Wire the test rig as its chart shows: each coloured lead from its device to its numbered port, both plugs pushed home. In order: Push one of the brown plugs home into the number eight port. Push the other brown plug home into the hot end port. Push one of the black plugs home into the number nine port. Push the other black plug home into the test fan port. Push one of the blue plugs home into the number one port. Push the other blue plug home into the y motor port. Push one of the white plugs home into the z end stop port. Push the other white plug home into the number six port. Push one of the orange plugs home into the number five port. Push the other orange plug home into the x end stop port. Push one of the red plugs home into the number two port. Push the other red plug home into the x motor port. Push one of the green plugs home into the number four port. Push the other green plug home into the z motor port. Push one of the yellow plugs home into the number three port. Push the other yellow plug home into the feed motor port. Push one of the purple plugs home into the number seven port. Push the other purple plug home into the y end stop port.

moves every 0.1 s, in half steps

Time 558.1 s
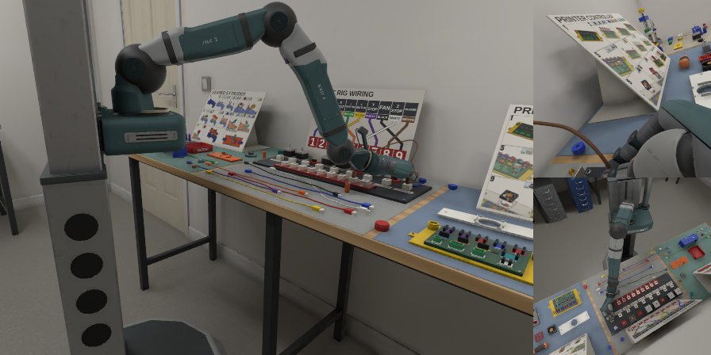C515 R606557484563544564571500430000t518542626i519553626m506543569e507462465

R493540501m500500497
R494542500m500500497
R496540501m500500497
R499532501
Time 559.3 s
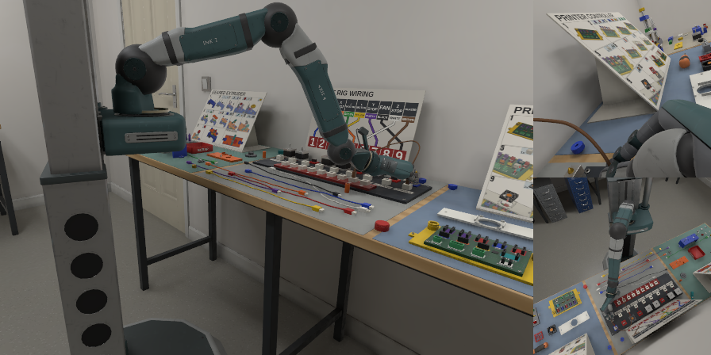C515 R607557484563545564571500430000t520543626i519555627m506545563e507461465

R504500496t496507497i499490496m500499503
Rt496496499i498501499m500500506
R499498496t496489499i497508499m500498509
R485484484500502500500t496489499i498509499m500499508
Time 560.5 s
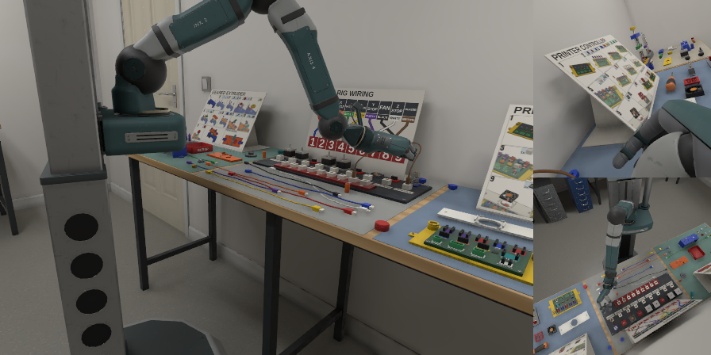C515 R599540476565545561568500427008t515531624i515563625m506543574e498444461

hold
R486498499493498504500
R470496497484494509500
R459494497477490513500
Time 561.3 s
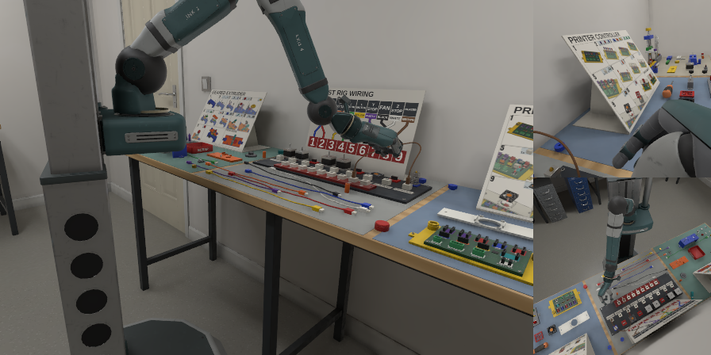C515 R586539474551567553576492436008t515531624i515563625m506543574e490433460

R446492498471482519500
R446492498472482517500
R446492498472480517500
R448494497472480517500
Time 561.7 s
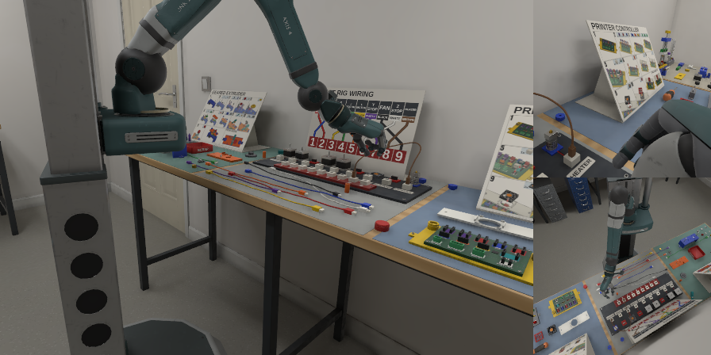C515 R574538472537582543585489448008t515531624i515563625m506543574e482425460

R448494497474478519500
R448494497475478517500
R448494499475478517500
R448494499475476517500
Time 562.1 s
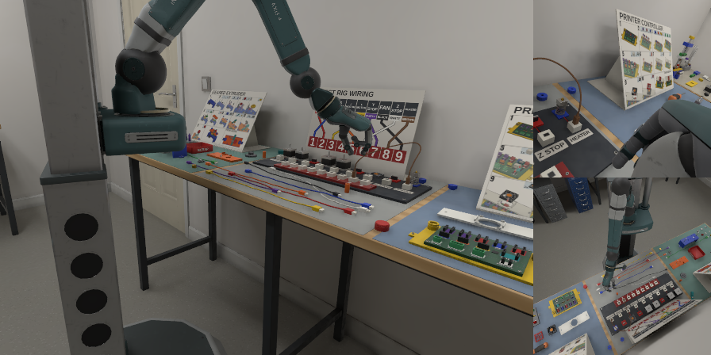C515 R563537471520593531593492464008t515531624i515563625m506543574e475419460

R449494498475476517500
R448496497478474518500
R449496498478474518500
R449496498478474518500
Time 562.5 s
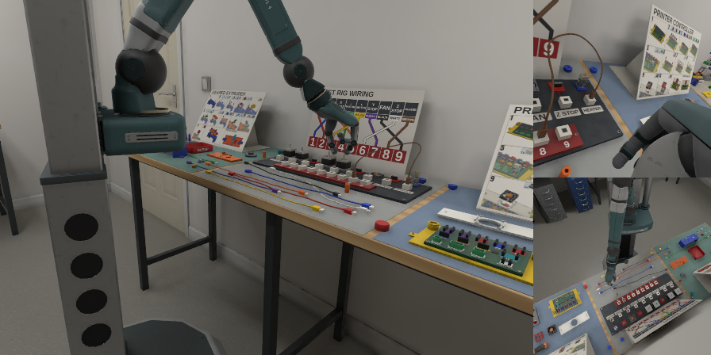C515 R553537470507598519598497480008t515531624i515563625m506543574e468415459

R449494498481474518500
R451496497482474516500
R456496497484476515500
R466498499487480512500
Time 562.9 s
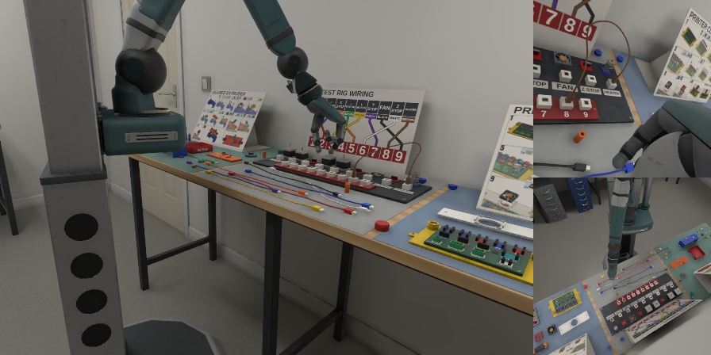C515 R542536468494600505600506498008t515531624i515563625m506543574e462412459

R473498500493486510500
R486498499496492504500
R494500500
hold
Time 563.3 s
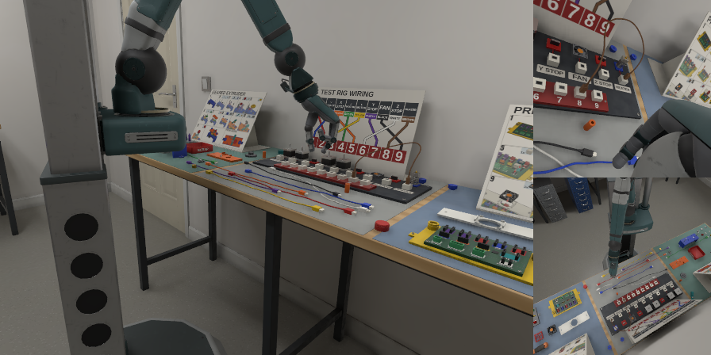C515 R537535468489599499599511506008t515531624i515563625m506543574e460411459

hold
hold
B500500496
B500500490
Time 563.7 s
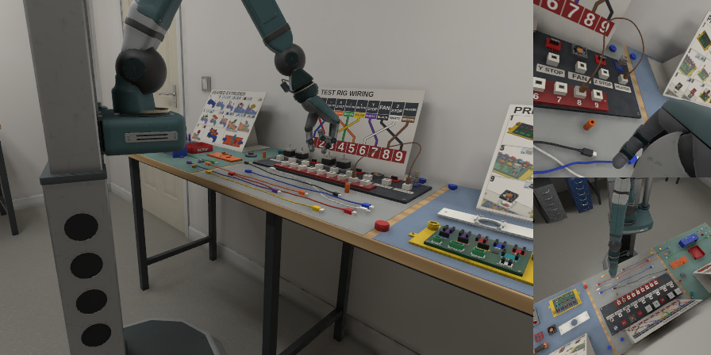C515 R537535467488599499599512506008t515531624i515563625m506543574e460411459

B500500481
B500500473
R500500497 B499500465
B499500458
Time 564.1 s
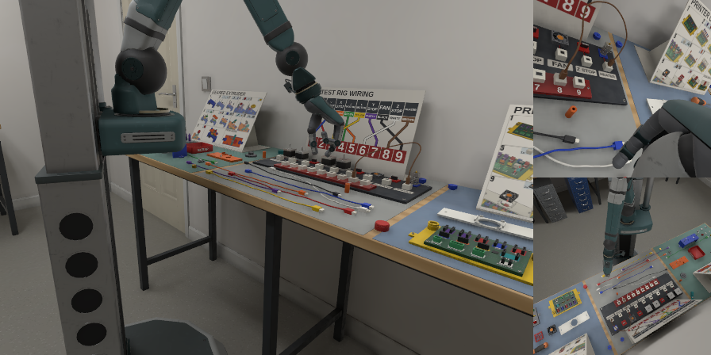C515 R538535456488599500599512497008t515531624i515563625m506543574e461411456

B499500451
B500500444
B500500438
B500500432
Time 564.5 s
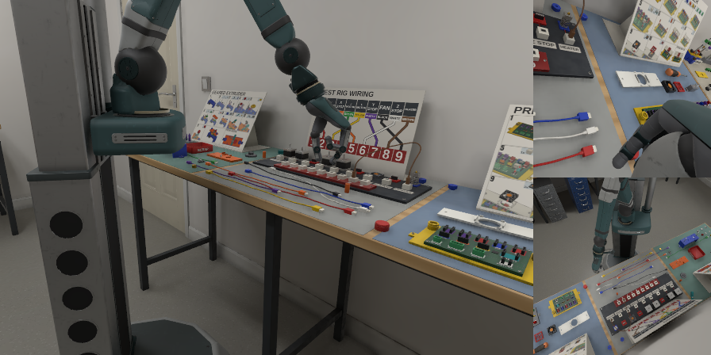C515 R537535436489599502598512481008t515531624i515563625m506543574e461411448

R500500497 B499500428
B499500423
R499500499501500501500 B499500420
B500500416
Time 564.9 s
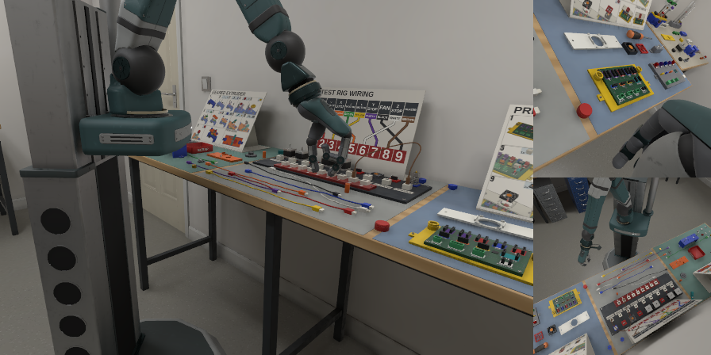C515 R530535409489599505591512460008t515531624i515563625m506543574e459411438

R500500500500500500500 B499500413
B499500411
B499500411
B500500412
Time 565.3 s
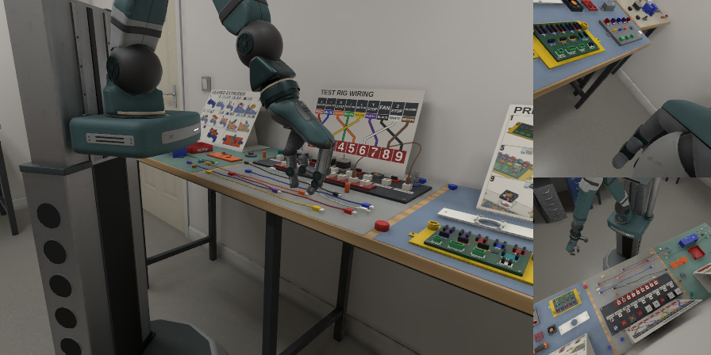C515 R516535381490599507578512439008t515531624i515563625m506543574e454411427

B499500411
B499500412
R499498499 B499500414
B500500417
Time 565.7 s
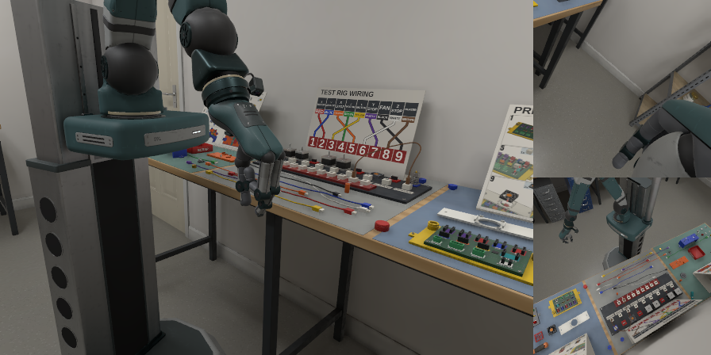C515 R495535357492599509561512421008t515531624i515563625m506543574e447411418

B500500421
B499500425
B499500429
B499500435
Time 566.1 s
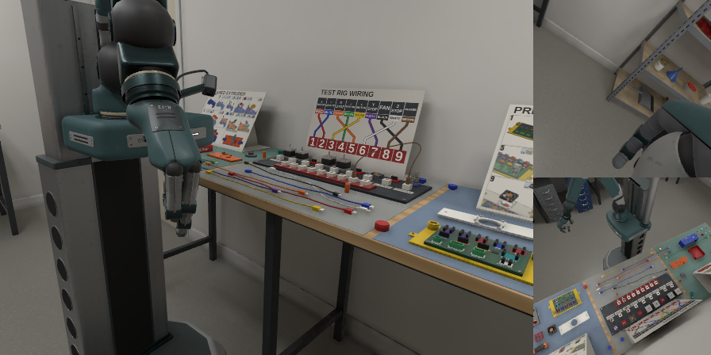C515 R474535342494599511543512410008t515531624i515563625m506543574e438411411

B500500441
B500500447
R500500500 B500500453
B499500461
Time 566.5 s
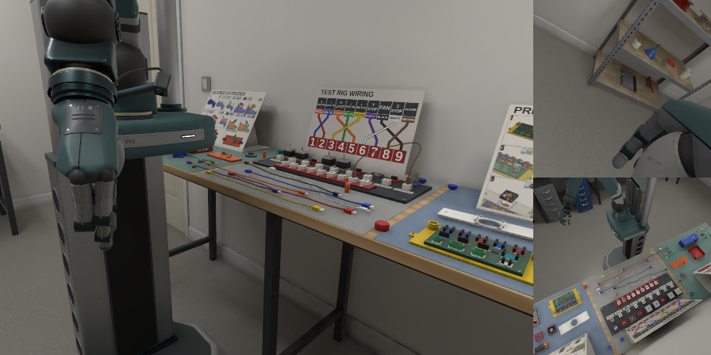C515 R457535334496599511529512405008t515531624i515563625m506543574e432411407

R501500501 B499500468
B500500476
B500500484
R501500499 B500500492
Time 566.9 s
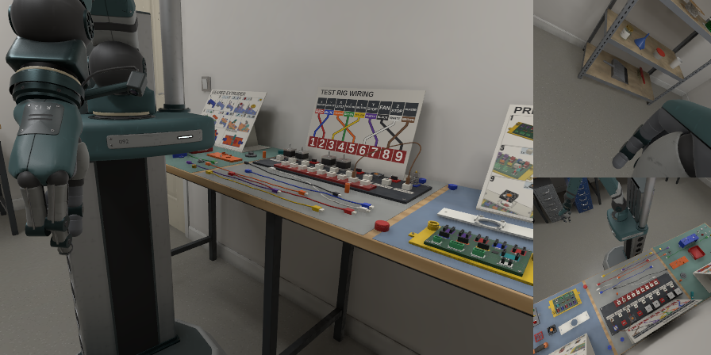C515 R450535332497599512523512403008t515531624i515563625m506543574e429411406

B496500498
B487500499
B475500498
B463500497
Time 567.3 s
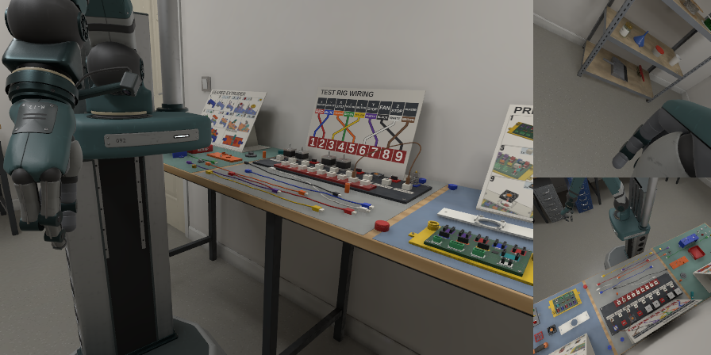C515 R445535337497599512523512403008t515531624i515563625m506543574e425411410

R498498504 B452500496
B443500495
B437500494
B432501494
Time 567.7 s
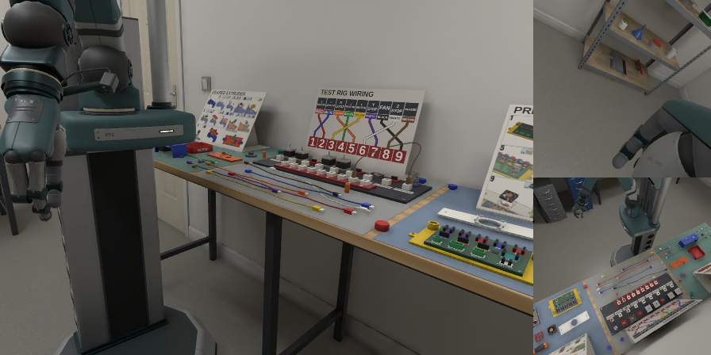C515 R429535355497599512522512403008t515531624i515563625m506543574e411411427

B431501493
B431501494
B435500496
B439500495
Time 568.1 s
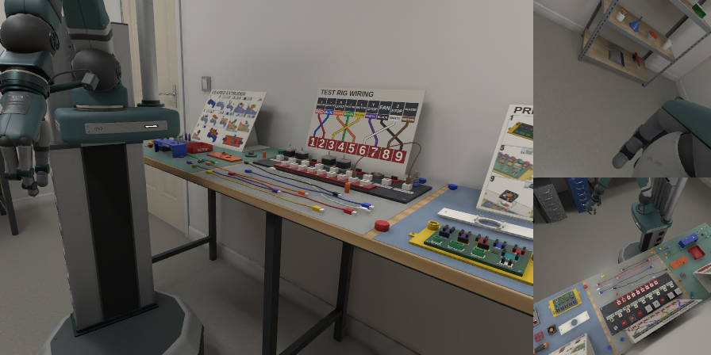C515 R411535377497599512520512403008t515531624i515563625m506543574e394411450

B446500495
B455500495
B467500497
B479500498
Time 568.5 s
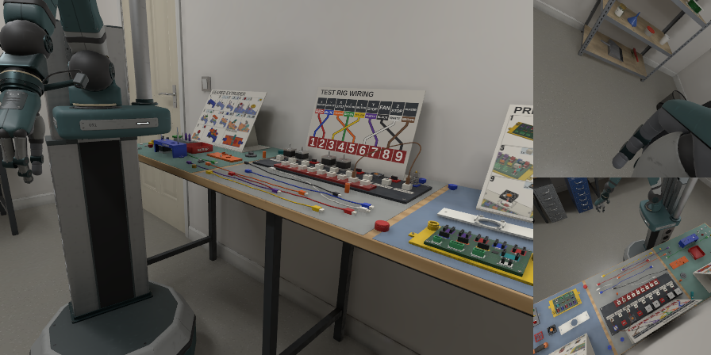C515 R399535391498599512519512402008t515531624i515563625m506543574e382411465

B491500499
hold
hold
hold
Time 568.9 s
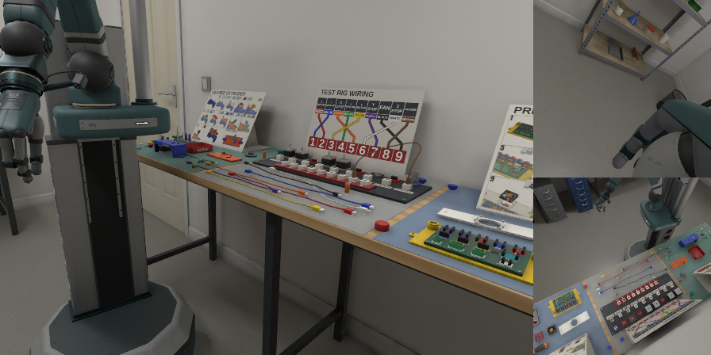C515 R399535391497599512519512402008t515531624i515563625m506543574e381411467

hold
R518500511499490501500
R542500521496480504500
R560500532493472504500
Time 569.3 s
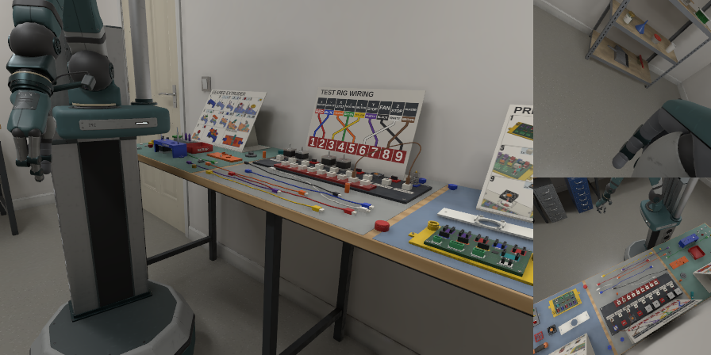C515 R404535394495599509527510404008t515531624i515563625m506543574e382410468

R568500535491468505500
R575500537491466505500
R578500540490464504500
R580500543488462505500
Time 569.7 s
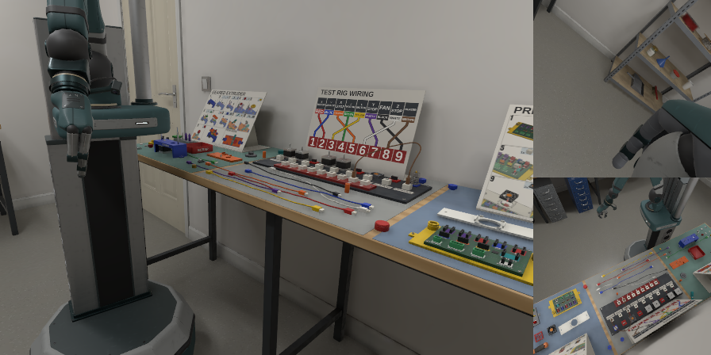C515 R418535402490599500549505413008t515531624i515563625m506543574e386409471

R579500544488462505500
R580500543490464504500
R580500543490464504500
R580500543489464502500
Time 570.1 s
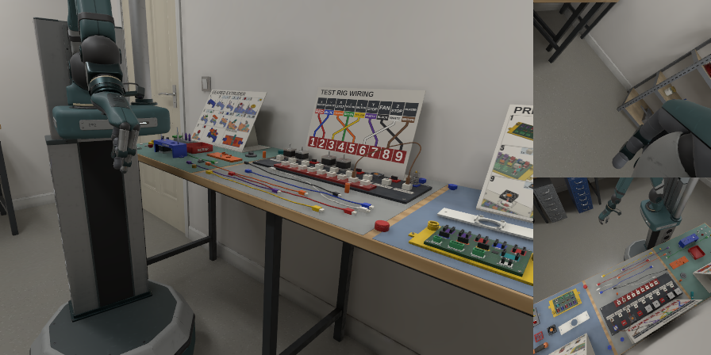C515 R433535410487599489570501429008t515531624i515563625m506543574e390409474

R582500544489462502500
R582500544489462502500
R580502546489464502500
R582502547487464501500
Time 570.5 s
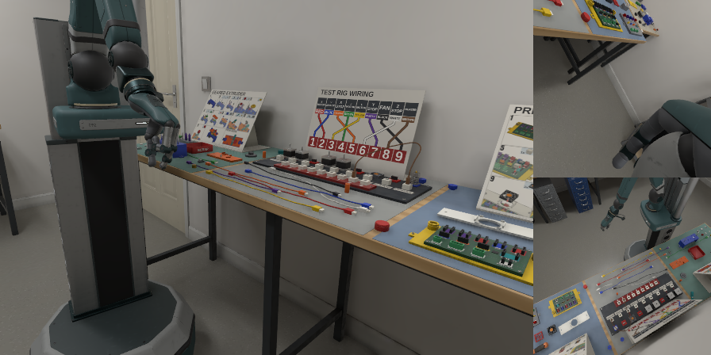C515 R448535418489597477586498449008t515531624i515563625m506543574e395410476

R583502546486462502500
R584500547486462502500
R584500547486464499500
R584502550486466499500
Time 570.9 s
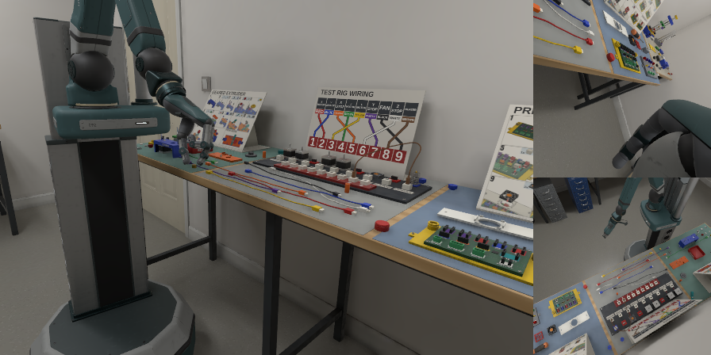C515 R465535427496594465596495474008t515531624i515563625m506543574e401411478

R586502551484464501500
R587500550483464499500
R589502552483466499500
R593502553485466498500
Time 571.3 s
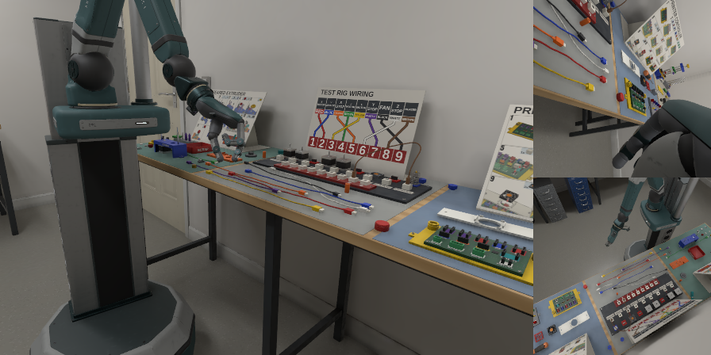C515 R483536436506589455600493499008t515531624i515563625m506543574e409414479

R594502555482466498500
R595502556482466498500
R597500558480466496500
R600502558480466496500
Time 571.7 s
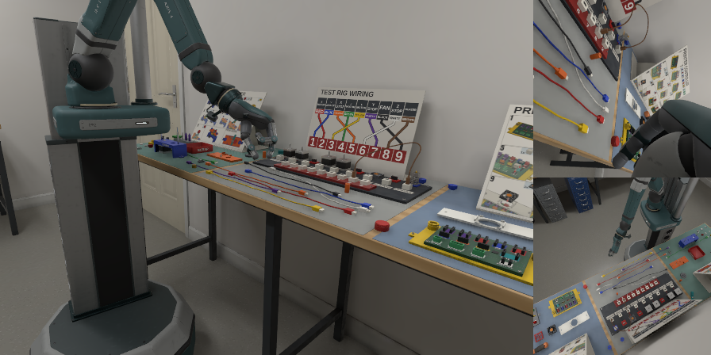C515 R502536447519582446597493524008t515531624i515563625m506543574e418418482

R600502558479468495500
R600502558480470494500
R600502558480470494500
R598510556480472494500
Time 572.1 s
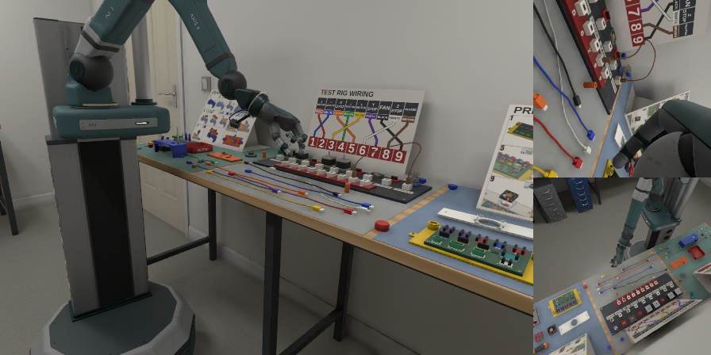C515 R523536458534573440589495545008t515531624i515563625m506543574e428424485

R597520555480474494500
R591538552480476494500
R584554550482478492500
R572566542486482494500
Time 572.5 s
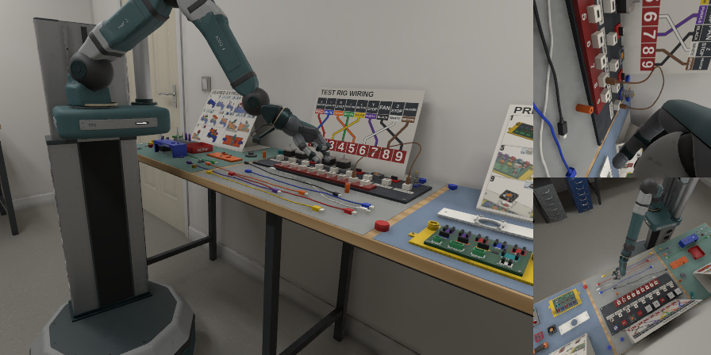C515 R542544468547563438580498560008t515531624i515563625m506543574e441436489

R561568536487486495500
R546560526490490495500
R532546520493492495500
R517524512
